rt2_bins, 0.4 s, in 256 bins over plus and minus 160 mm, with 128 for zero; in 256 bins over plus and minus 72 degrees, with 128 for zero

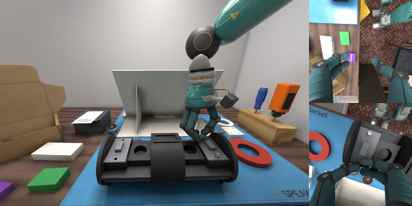R 424 -185 899, -10 -8 -99, -23 97 -6, 0, tips 0 -10 130, 12 9 131, -12 6 129. L 359 260 984, 0 0 -100, -99 15 0, 53, tips 0 36 146, 12 -35 146, -12 -34 147. Base. Head -9 19. Camera 200 -15 1084, 93 -15 -32, -16 -99 0

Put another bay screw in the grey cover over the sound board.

0 128 128 128 128 128 128 225 128 123 128 128 133 128 128 134 129 128 128 128 128 128 128 147 128 128 128 128 128 128 128 128 128 128 128 128 128 128
